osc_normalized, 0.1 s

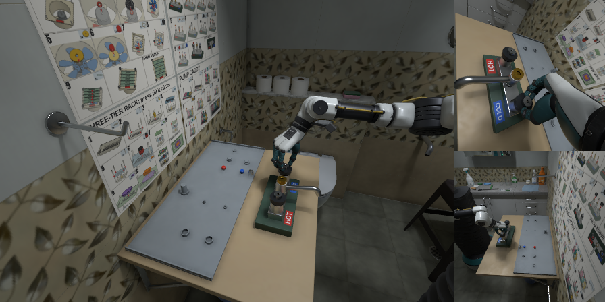R 454 -488 129, 0 -1 -100, 85 52 -1, 26, tips 15 26 124, 23 67 126, 6 67 125, -10 40 66, -22 39 59. Base. Camera 594 200 638, 9 -83 -55, -100 -8 -3

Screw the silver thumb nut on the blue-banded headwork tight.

[-0.001, -0.002, -0.002, 0.002, 0.004, 0.264, 0.47, 0.000, 0.000, 0.000, 0.000, 0.000, 0.000, 0.000, 0.000, 0.000, 0.000, 0.000, 0.000, 0.000, 0.000, 0.000, 0.000, 0.000, 0.000]
